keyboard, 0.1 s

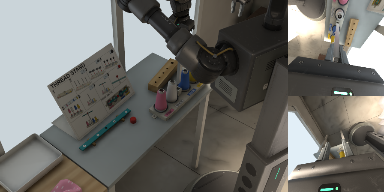R 489 982 1722, 0 100 0, 65 0 -76, 38. L 175 950 1418, 11 98 14, -77 0 63, 16. Camera 1309, 0 68 74, 100 0 0

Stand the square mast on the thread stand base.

L> d1 f5 x7
